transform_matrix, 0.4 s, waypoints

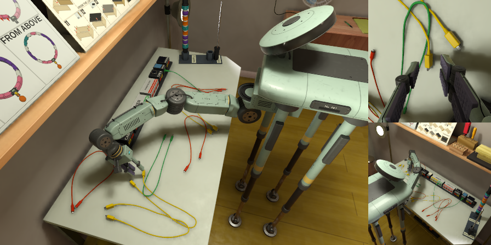R 647 409 64, -37 -15 -92, 85 34 -40, 36. Base. Camera 262 877 984, 21 -64 -73, -95 -31 -1
matrix: -0.370 0.852 -0.370 0.647 0.929 0.337 -0.153 0.409 -0.006 -0.400 -0.916 0.064; gripper: 0.036
base: 0.000 0.000 0.000

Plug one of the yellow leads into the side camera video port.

matrix: -0.371 0.853 -0.366 0.648 0.929 0.340 -0.149 0.407 -0.003 -0.396 -0.918 0.062
